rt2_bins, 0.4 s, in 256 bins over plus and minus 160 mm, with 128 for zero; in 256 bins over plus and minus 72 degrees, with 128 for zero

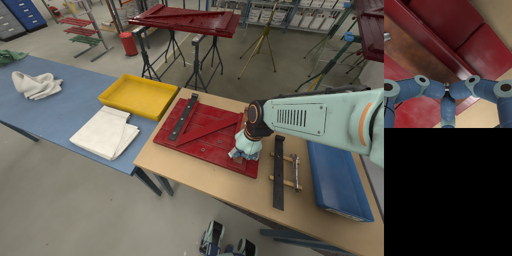R 347 180 56, -1 -1 -100, -94 -35 1, 8, tips 0 -13 132, 9 5 132, -10 6 132. Base. Camera 40 244 582, 52 27 -81, 46 -89 0

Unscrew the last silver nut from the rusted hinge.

0 126 136 146 131 126 103 255 128 128 128 128 128 128 128 128 128 128 128 128
